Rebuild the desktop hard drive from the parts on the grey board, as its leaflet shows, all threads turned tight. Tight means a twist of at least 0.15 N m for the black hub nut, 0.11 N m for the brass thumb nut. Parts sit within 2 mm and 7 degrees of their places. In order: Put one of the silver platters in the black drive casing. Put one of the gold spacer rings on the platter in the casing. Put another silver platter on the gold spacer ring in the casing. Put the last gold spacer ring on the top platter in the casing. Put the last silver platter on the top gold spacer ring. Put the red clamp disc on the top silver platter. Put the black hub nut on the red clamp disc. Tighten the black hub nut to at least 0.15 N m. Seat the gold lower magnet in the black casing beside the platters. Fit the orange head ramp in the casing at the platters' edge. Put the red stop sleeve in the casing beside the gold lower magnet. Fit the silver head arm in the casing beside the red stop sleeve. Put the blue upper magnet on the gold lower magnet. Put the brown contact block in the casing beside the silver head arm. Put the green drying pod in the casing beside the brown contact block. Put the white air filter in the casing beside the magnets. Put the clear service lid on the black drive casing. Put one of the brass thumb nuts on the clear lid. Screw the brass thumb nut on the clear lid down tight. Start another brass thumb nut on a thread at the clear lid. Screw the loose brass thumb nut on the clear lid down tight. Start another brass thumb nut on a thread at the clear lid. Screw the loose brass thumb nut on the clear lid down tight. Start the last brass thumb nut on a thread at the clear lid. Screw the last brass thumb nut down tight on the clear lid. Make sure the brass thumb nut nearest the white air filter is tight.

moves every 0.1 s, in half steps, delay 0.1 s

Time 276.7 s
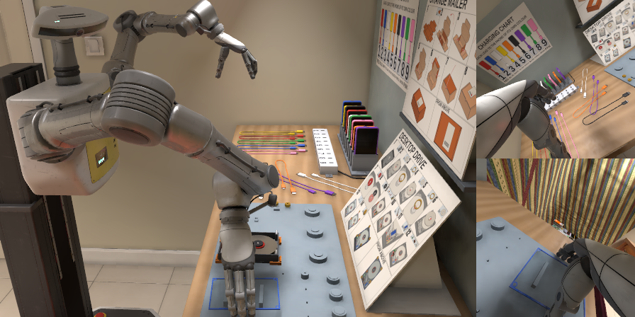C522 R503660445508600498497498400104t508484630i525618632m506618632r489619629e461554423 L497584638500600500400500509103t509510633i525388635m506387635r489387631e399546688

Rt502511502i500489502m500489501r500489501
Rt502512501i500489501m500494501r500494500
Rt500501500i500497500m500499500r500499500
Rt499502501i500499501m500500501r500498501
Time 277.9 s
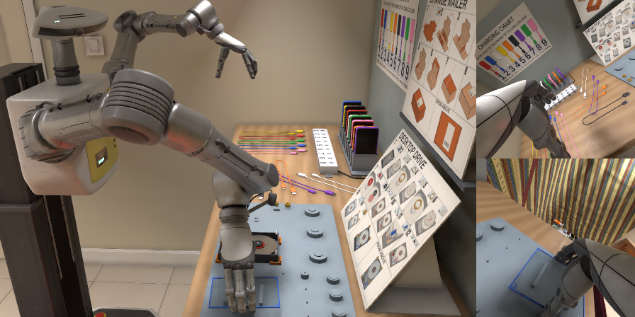C522 R503659445508600498497498400097t509493634i525606636m506606635r489607631e460553423 L497584638500600500400500509103t509510633i525388635m506387635r489387631e399546688

R502474499t500516503r500498500
R502474503t500516503
R504476512t500516503
R506480535t500516503r500497501
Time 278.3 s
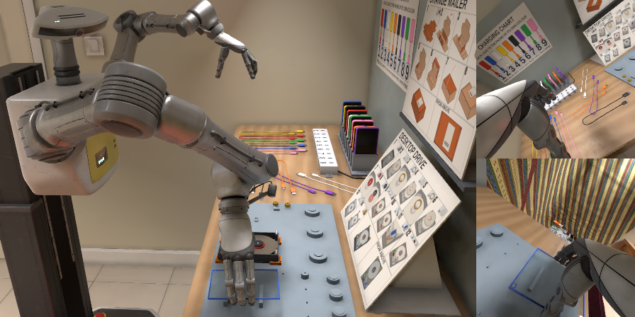C522 R503653445508600498497498400097t509493634i525606635m506606635r489607631e458550422 L496584638500600500400500509103t509510633i525388635m506387635r489387631e399546688

R508486567500502500500t500516503e537484552
R510492593500504500500t500516503e554486575
R511498612500506500500t500516503r500499500
R512502619501506502500t500516503
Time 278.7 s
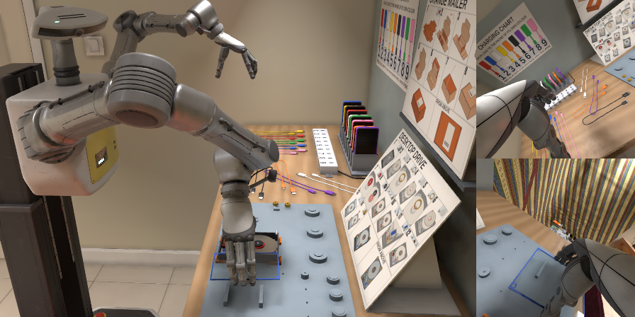C522 R504649457508600498495498400097t509493634i525606635m506606635r489607631e463547430 L496584638500600500400500509103t509510633i525388635m506387635r489387631e399547688

R512504619501504502500t500516503
R510508607500504500500t500516503r500498500
R509516588502504499500t500516503
R507520560t500516503
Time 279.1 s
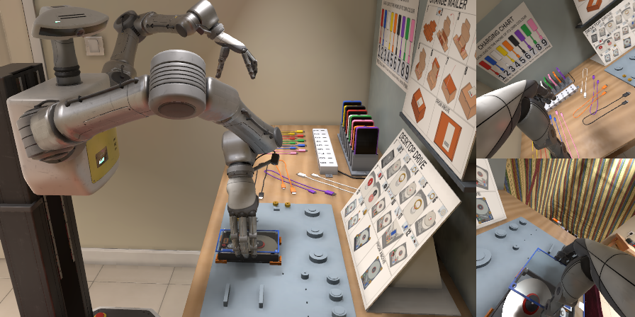C522 R506649481508600497491497400097t509493634i525606635m506606635r489607631e475550448 L497584639500600500400500509103t509510633i525388635m506387635r489387631e399547688

R506522528t500516503
R503518508t500516503
Rt500516503r500497501
Rt500516503
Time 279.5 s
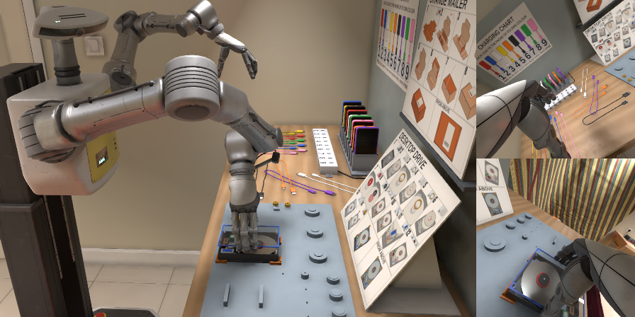C522 R506653490508600497490498401097t509493634i525606635m506606635r489607631e479554454 L497584638500600500400500509103t509510633i525388635m506387635r489387631e399547688

Rt500516503
Rt500516503r500499500
Rt500516503
Rt500516503
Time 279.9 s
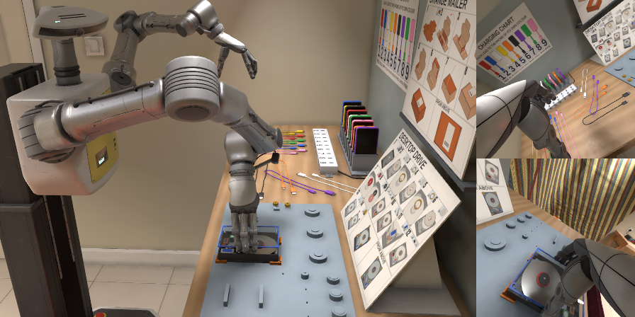C522 R506653490508600497490498400097t509493634i525606635m506606635r489607632e479554454 L496584638500600500400500509103t509510633i525388635m506387635r489387631e399547688

Rt500516503
Rt500516503r500498500
Rt500516503
Rt500516503
Rt500516503
R500504497503500500500t500516503
R501504494506500501500t500516503r500497501
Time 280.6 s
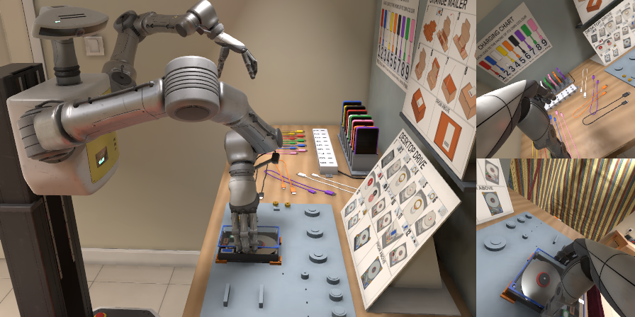C522 R506653490508600497490498400097t509493634i525606635m506606635r489607631e479554454 L497584638500600500400500509103t509510633i525388635m506387635r489387631e399547688

R501508494507500500500t500516503
R501512494t500516503
R500514497t500516503r500499500
R502514499t500515503m500495501
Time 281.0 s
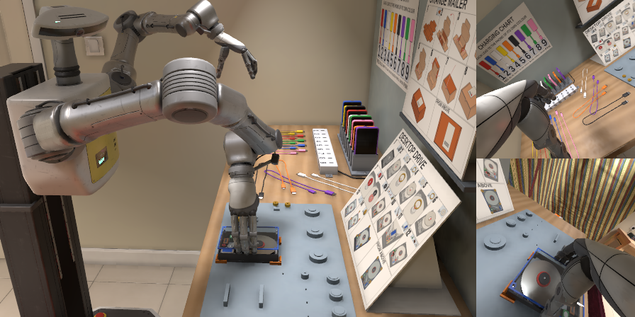C522 R506654489509600501490502400097t509493634i525606635m506606635r489607632e478554452 L496584638500600500400500509103t509510633i525388635m506387635r489387631e399547688

R502512499t501516503
Rt501515503
R502504496502500499500t501515503
Rt500515503m500494500r500498500
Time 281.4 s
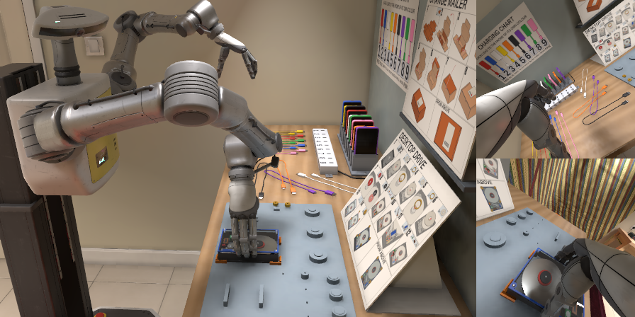C522 R506656490509600501490502400097t509493634i525606635m506607636r489607631e479555452 L497584639500600500400500509103t509510633i525388635m506387635r489387631e399547688

Rt500515503
R502502499t501515503
Rt501515503r500497501
Rt501515503
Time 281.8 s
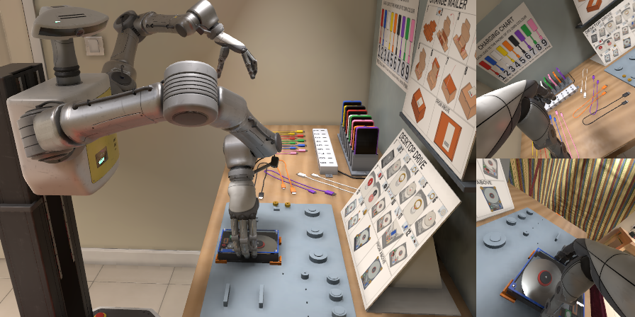C522 R506656489509600502490502400097t509493634i525606635m506606636r489607631e479555452 L496584638500600500400500509103t509510633i525388635m506387635r489387631e399547688

Rt501515503
Rt501515503r500499500
Rt501515503
Rt501515503
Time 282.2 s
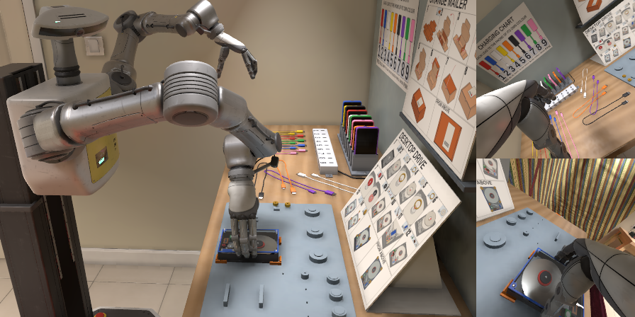C522 R506656489509600502490502400097t509493634i525606635m506606635r489607631e479555452 L497584638500600500400500509103t509510633i525388635m506387635r489387631e399547688

Rt500508502i500496501m500497500r500499500
Rt500499500i500499500m500499500
Ri500501500m500501500r500501500
hold
Rt500501500i500502500m500502500r500502500
Rt500499499r500502500
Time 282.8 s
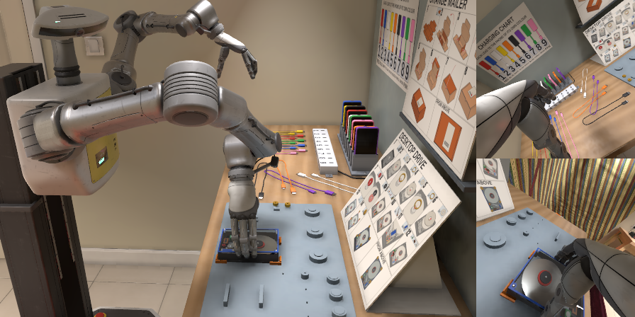C522 R506656489509600502490502400101t509491633i525607635m507608635r489608631e479555452 L497584638500600500400500509103t509510633i525388635m506387635r489387631e399547688

Rt499495497i500505500m500505500r500505500
Rt499492496i500508497m500508498r500508498
Rt499495498
Rt500499500i500504498
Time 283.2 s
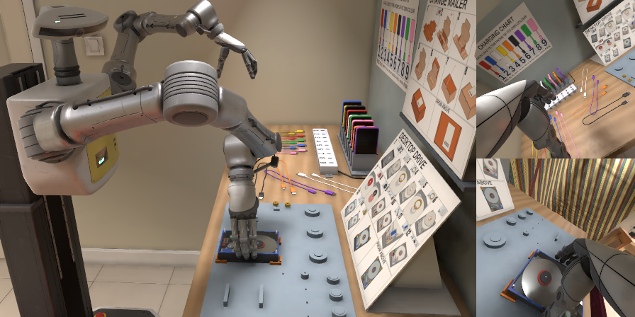C522 R506656490509600502490502400104t508487631i525613634m507613635r489613631e479555452 L497584638500600500400500509103t509510633i525388635m506387635r489387631e399547688

R502496499
R500484497e498480514
R496472498
R487464500
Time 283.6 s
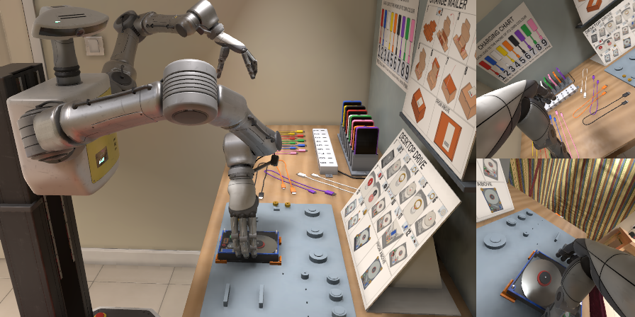C522 R506655490509600502490502400104t508486631i525617632m507616634r489617629e478554452 L497584638500600500400500509103t509510633i525388635m506387635r489387631e399547688

R487468500
R493484498
hold
hold
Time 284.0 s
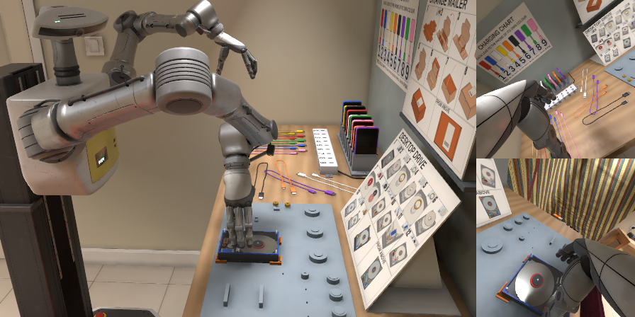C522 R504648490510600502490503400104t508486631i525617632m507616633r489617629e476549450 L496584638500600500400500509103t509510633i525388635m506387635r489387631e399547688

hold
hold
hold
hold
hold
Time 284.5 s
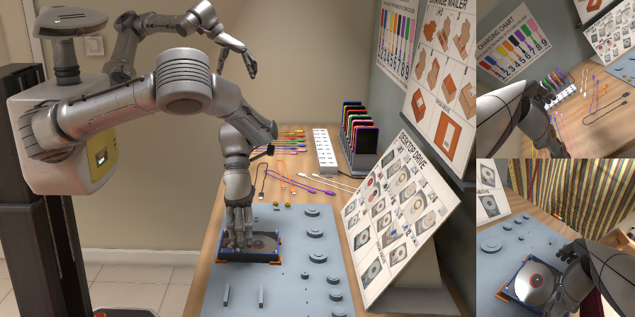C522 R504648490509600502490502400104t508486631i525617632m507616633r489617629e476549450 L496584638500600500400500509103t509510633i525388635m506387635r489387631e399547688

Rm500499500
Rt500501501i497499501m499484500r499491501
Rt500502501i494497501m498449485r498465497
Rt501504502i493496502m500436461r499434473
Ri494496501m501453452r501438449
Rm502480467r500465449
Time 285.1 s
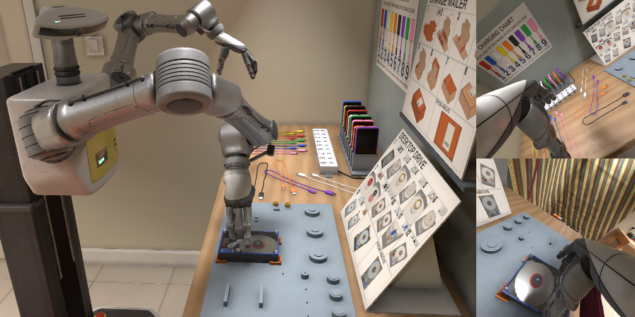C522 R504648490509600502490502400087t508487632i519614633m505567619r489579625e476549450 L497584638500600500400500509103t509510633i525388635m506387635r489387631e399547688

Rr500492470
Rm500498493r502499492
Rr501500495
hold
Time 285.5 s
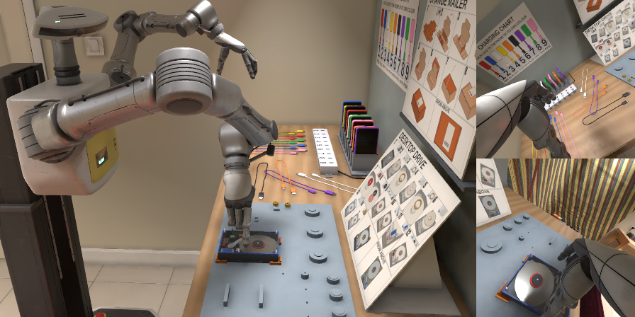C522 R504648490509600502490502400073t509490633i516612634m506547585r489544575e476549450 L497584638500600500400500509103t509510633i525388635m506387635r489387631e399547688

R502502499500498500500t501505501i500492502
R502500503501492502500t501508501i500489502
R502500509500482503500t502511501i500487501
R501500514498468501500t502511500i500489500
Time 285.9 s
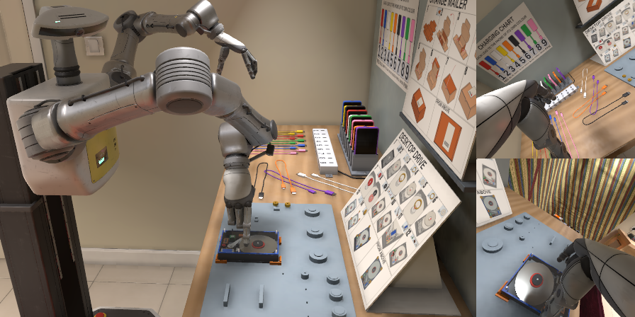C522 R504648490509600502493503400065t509494634i516605636m506547581r489544571e476549450 L497584638500600500400500509103t509510633i525388635m506387635r489387631e399547688

R500502523498456501500t502509500i500491497
R499502526500450503500t502509496i500491493
R500502527498448501500t502509493i500491490
R500502527500446500500t502510490i500491490
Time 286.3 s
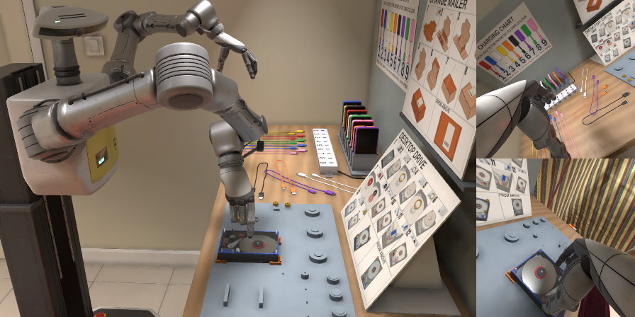C522 R503648495506600503521502402045t512507634i516591633m506547581r489544571e476547452 L496584639500600500400500509103t509510633i525388635m506387635r489387631e399547688

R499502528498444501500t503510491i501491494e498478521
R499502528498446501500t502510495i501490498e498478521
R500502530498446501500t501509498i501489500e499482518
R499502528498446501500i500495500e497484512
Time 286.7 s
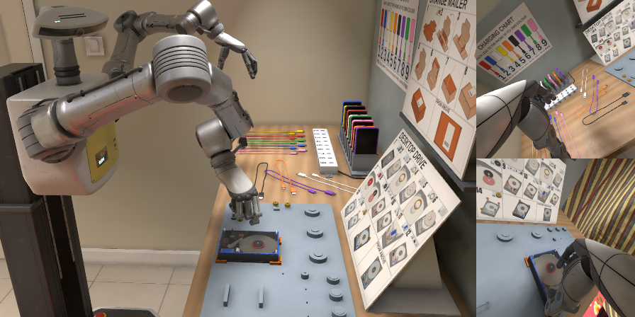C522 R503648501504600504556501417026t515520623i517579623m506547581r489544571e475544454 L496584638500600500400500509103t509510633i525388635m506387635r489387631e399547688

R500502527500446500500i501495500e496486508
R500502527500446500500t500503500e495486506
R500502527500446500500t500503500
R499502528497446500500t501505500
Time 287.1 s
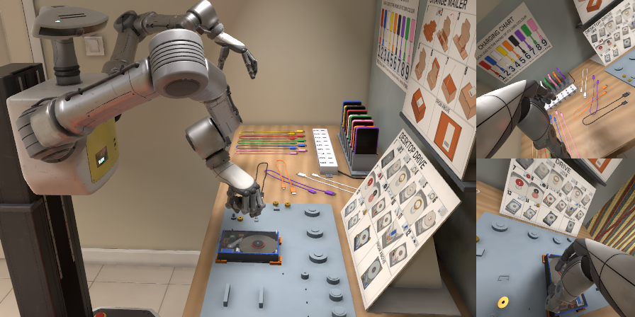C522 R502648507502600504584500445017t516526623i518572624m506546580r489544571e474541453 L497584638500600500400500509103t509510633i525388635m506387635r489387631e399547688

R499502528499446498500t500504499i500496499m500501499
R499504528500446500500t500501500i499499500m500501500
R500510527500446500500t500501500
R500516527499446498500t500501500i500501500e502496506
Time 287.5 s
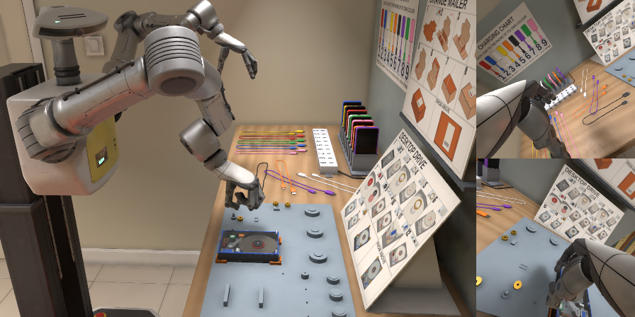C522 R502648513502600502597499476012t516530622i518569623m506547580r489544571e472540451 L497584639500600500400500509103t509510633i525388635m506387635r489387631e399547688

R499520528499446498500e504500509
R499522528500446500500e506502508
R499524526500448500500e507506510
R499526526502450499500e510506513
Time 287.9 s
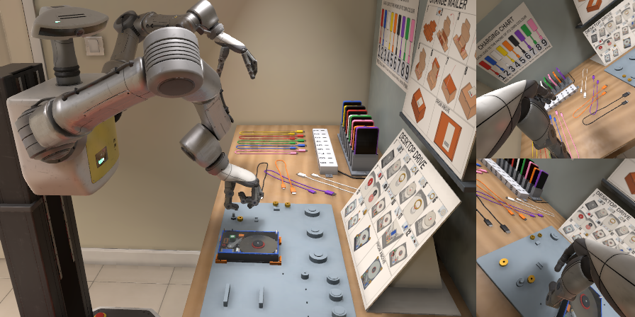C522 R501651520501600501598498519012t516531622i518570624m506547580r489544571e472541451 L497584639500600500400500509103t509510633i525388635m506387635r489387631e399547688

R498524521502456499500e509506516
R501518514502470499500e508504514
R502512506500484500500e506502515
R503508500500494500500
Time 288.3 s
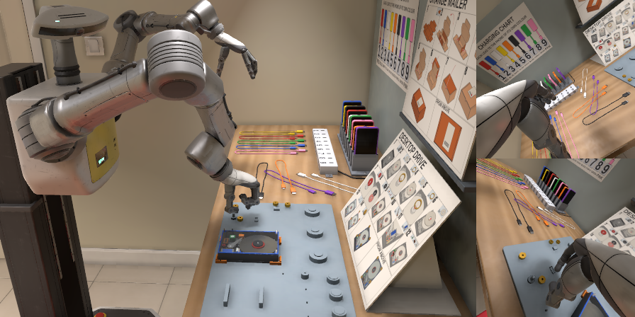C522 R500655524502600501588498547011t516531622i518570624m506547580r489544571e473542451 L497584638500600500400500509103t509510633i525388635m506387635r489387631e399546688

hold
hold
hold
hold
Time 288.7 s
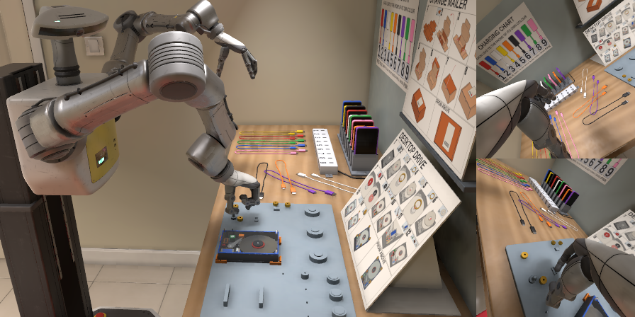C522 R500655525502600501586498551011t516531622i518570624m506547580r489544571e473542451 L496584638500600500400500509103t509510633i525388635m506387635r489387631e399547688

hold
R500506500
R498510501
R496518505
R493522508
R495526506
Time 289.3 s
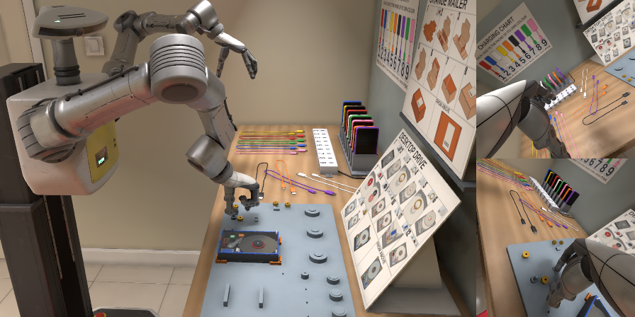C522 R500657526502600501586498551011t516531622i518570624m506547580r489544571e474544451 L496584638500600500400500509103t509510633i525388635m506387635r489387631e399547688

R497526502
R500522500
R502516499
hold
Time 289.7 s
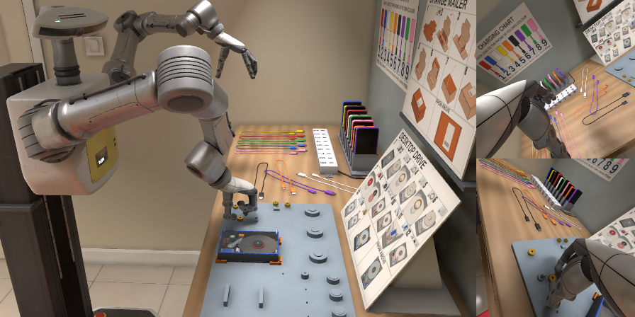C522 R499661527502600501586498551011t516531622i518570624m506547580r489544571e477549452 L497584638500600500400500509103t509510633i525388635m506387635r489387631e399547688

hold
hold
Rt501504500i500497500
Rt501505500i500495500
Rt501505500
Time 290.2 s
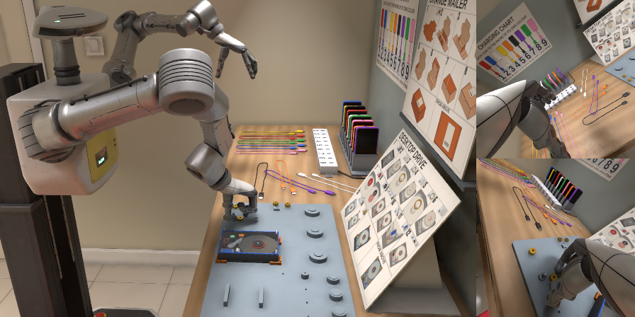C522 R499662527502600501586498551009t517533622i518569624m506547580r489544571e477550452 L496584638500600500400500509103t509510633i525388635m506387635r489387631e399547688

Rt501505500i501495500
Rt501505500i501495500
Rt501505500i501495500
Rt500501500i499499500
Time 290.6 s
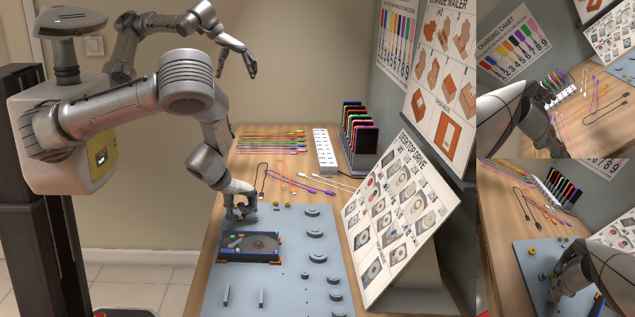C522 R499662527502600501586498551002t518538622i519564624m506547580r489544571e477550452 L497584638500600500400500509103t509510633i525388635m506387635r489387631e399547688

Rt500505498i500496497m500500499r500500499
R503502498i500495497m500500497r500500497
R503498498t501506498i501494498
R498484491t501507498m500500497r500500497
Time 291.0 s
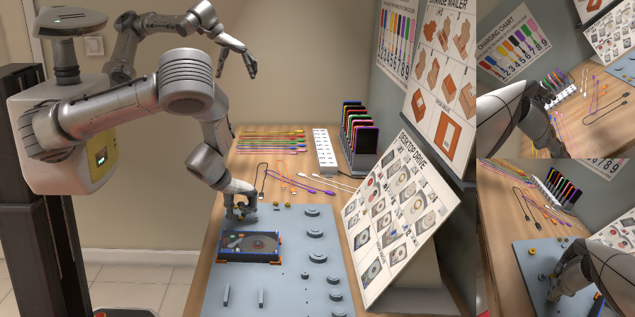C522 R499662527502600501586498551000t518539622i519563623m506547579r489544570e477550452 L497584638500600500400500509103t509510633i525388635m506387635r489387631e399547688

R493468480t501507498i501494498m500500497r500500497
R485456456t500508497i501492496m500500497r500500497
R474452429500502500500t500506498i501494497m500500497r500500497e450442453
R466462411t500507498i501493497m500500497r500501497e440452437
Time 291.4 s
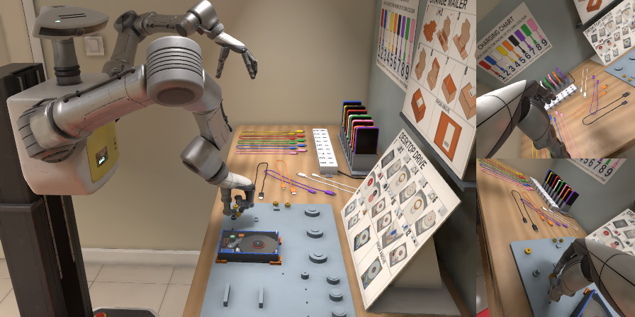C522 R497655521502600501586497550000t518539623i519563624m507547575r489544566e473544448 L497584639500600500400500509103t509510633i525388635m506387635r489387631e399547688

R462482403501504502500t501508497i502492496m500500497r500501497e440472430
R469500418t501509497i502491496m500500497r500501497e453492440
R482510446t501510496i502490495m500500497e473506460
R492512473t501511495i502488494m500500497r500501498e492510483
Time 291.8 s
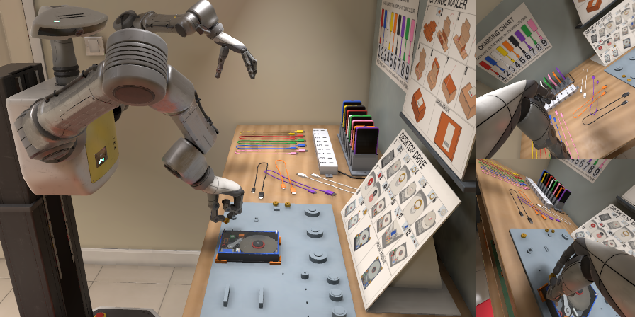C522 R489651504503600502587497549000t518539623i519563624m507547571r489545562e460539431 L496584638500600500400500509103t509510633i525388635m506387635r489387631e399546688

Rt500508497i501492496m500501498
Rt500506498i500494497r499501499
Rt500506498
R502502496t500506498i501494497
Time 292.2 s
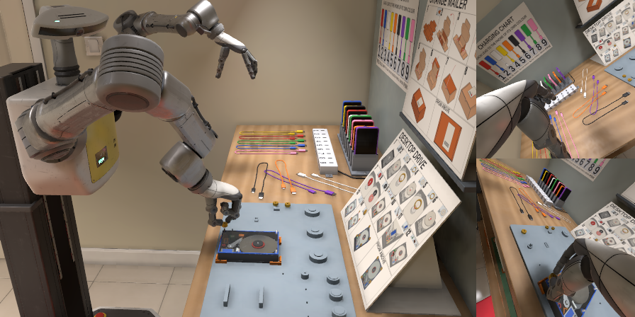C522 R489652503502600502587497549000t518539623i519563624m507548568r489546560e458540428 L497584639500600500400500509103t509510633i525388635m506387635r489387631e399546688

Rt500506498r500500501
hold
hold
hold
R503506498
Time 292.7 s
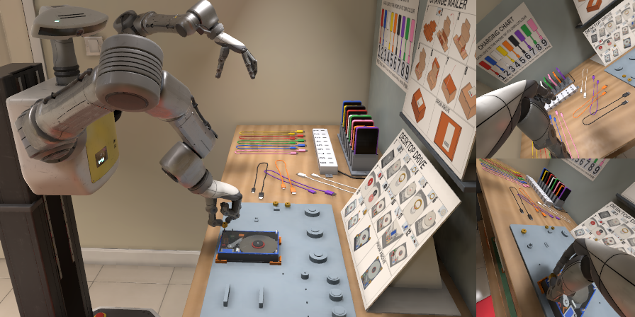C522 R489652502502600502587497549000t518539623i519563624m507548568r489546561e458540428 L497584638500600500400500509103t509510633i525388635m506387635r489387631e399546688

R504508495500502500500
R504512495
R503512498t500506498
R502512499t500506498
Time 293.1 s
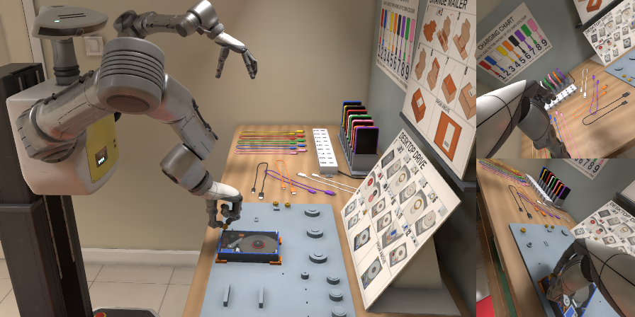C522 R489653502502600502588497548000t518539623i519563624m507548568r489546561e458541427 L496584638500600500400500509103t509510633i525388635m506387635r489387631e399546688

R503512498t500506497
Rt500506497
Rt500507498i500497500
Rt501507498i501497499r500500499
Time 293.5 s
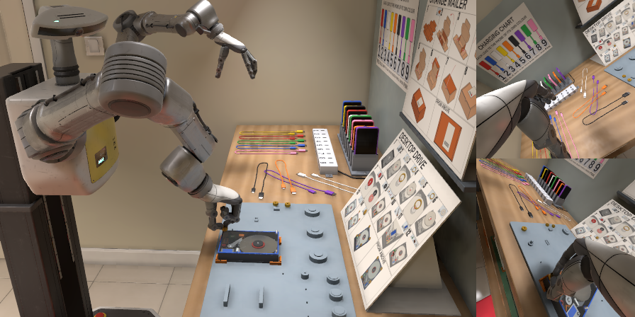C522 R488655502502600502588497548000t518540622i520558621m507548568r489546561e459543427 L496584638500600500400500509103t509510633i525388635m506387635r489387631e399546688

Rt501509497i501496498
Rt501507497i501497498
R504502499t500502499i500499499r500500501
R504498499t500499500i499503501r500500501
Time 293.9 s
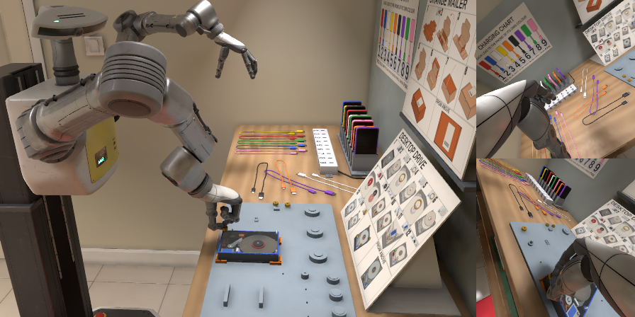C522 R488655502502600502588498548000t518540622i521555620m507548568r489546560e459543427 L496584638500600500400500509103t509510633i525388635m506387635r489387631e399546688

R505490496
R507484492t500499500i499503501
R506482488t499498500i499504501m500500502r500499502
R508482487t499494500i499508502r500499505e487480500
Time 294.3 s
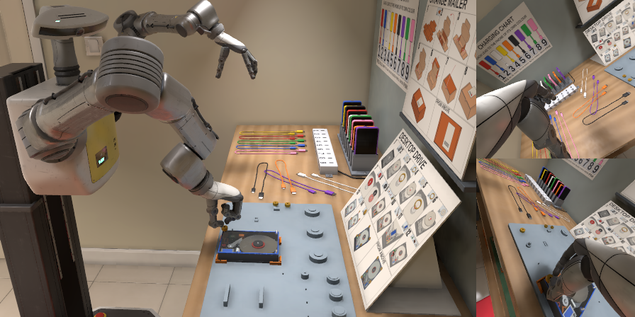C522 R489653502502600502588497548000t518539622i520558621m507548568r489546561e458541427 L497584639500600500400500509103t509510633i525388635m506387635r489387631e399546688

R509484488t499492500i499510502m500499507r501498507e488488497
R507490490t499494500i499508501m500499504r501498507e492494496
R505496494m500500507e498496501
Ri499502500m500500506r500500503e504496505
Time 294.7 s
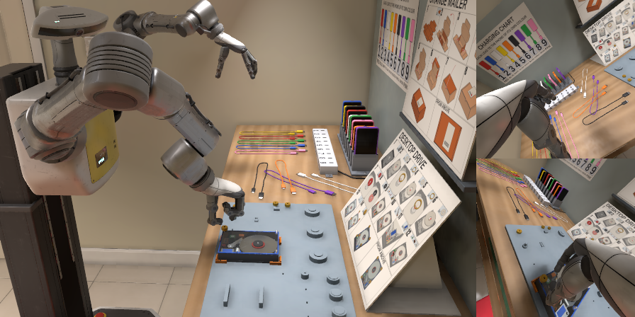C522 R490649500502600501588497548010t517532622i518569623m507547574r490543569e454539425 L497584638500600500400500509103t509510633i525388635m506387635r489387631e399547688

hold
Rm500500502
Rm500500501
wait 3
R500514500
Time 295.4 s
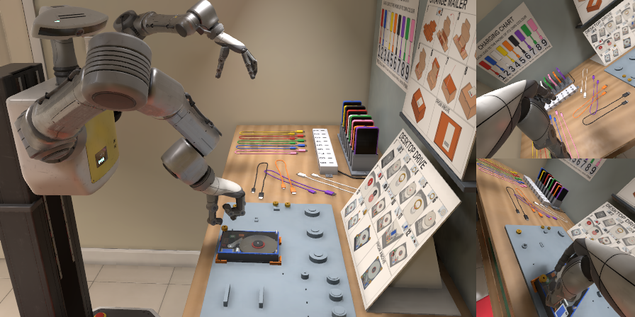C522 R490649500502600502588497548011t516531622i518570624m507547580r489544571e454539424 L497584638500600500400500509103t509510633i525388635m506387635r489387631e399547688

R498524507500498500500
R497530510
R497528510500498497500
R498518504
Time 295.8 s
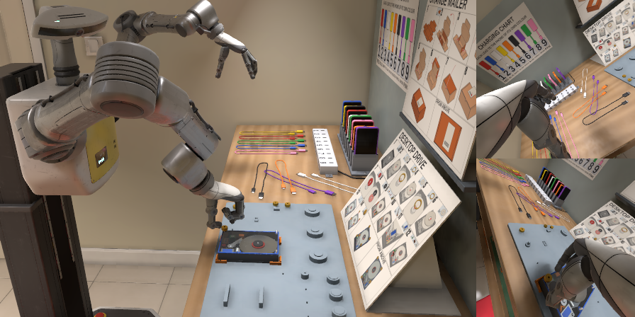C522 R489653501502600501587497549011t516531622i518570624m507547580r489544571e456543425 L497584638500600500400500509103t509510633i525388635m506387635r489387631e399547688

R500508500
hold
hold
hold
R502502496
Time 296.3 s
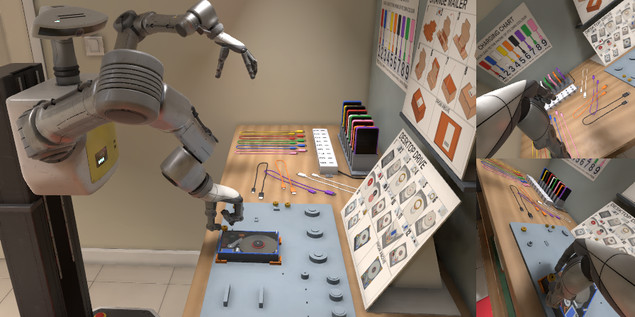C522 R489654502503600502587496549011t516531622i518570624m507547580r489544571e458545424 L496584638500600500400500509103t509510633i525388635m506387635r489387631e399546688

hold
hold
R502504499
R502508499
R503508498500498500500
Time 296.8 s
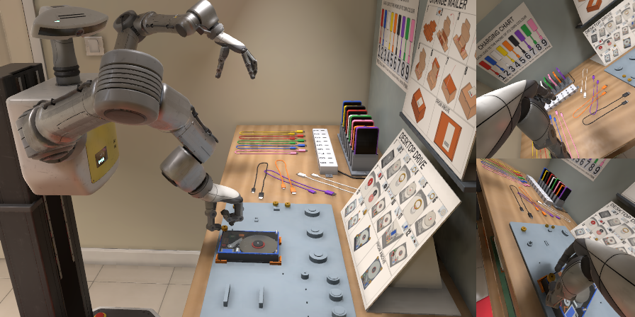C522 R489654502503600502587496549011t516531622i518570624m507547580r489544571e458545424 L496584638500600500400500509103t509510633i525388635m506387635r489387631e399547688

hold
hold
hold
R502502499t500503500i500497500
Rt501505500i501495500
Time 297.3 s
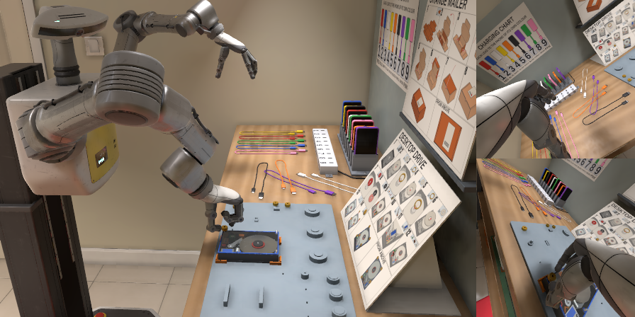C522 R489655502504600501587496550011t516531622i518570624m507547580r489544571e458546424 L496584638500600500400500509103t509510633i525388635m506387635r489387631e399547688

R502504499
Rt501505500i501495500
Rt501505500i500495500
Rt501505500i500495500
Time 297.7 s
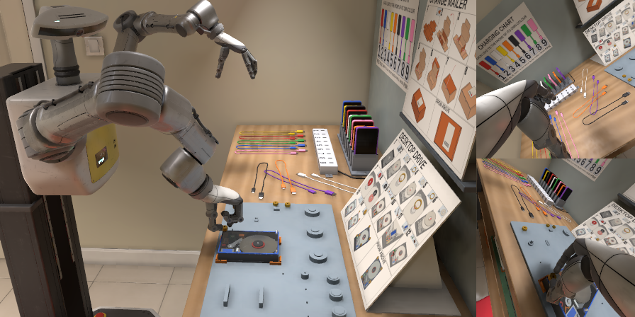C522 R489655502504600501587496550004t517536622i519566624m507547580r489544571e458546424 L497584638500600500400500509103t509510633i525388635m506387635r489387631e399547688

Rt500501500i500499500
Rt500504498i500496498m500500499r500500499
Rt500505498i501495497m500500497r500500497
Rt501506498i501494497m500500496
R502504499501528502500t500506498i501495498r500500497
R502504499501574502500m500500497r500501497e550534540
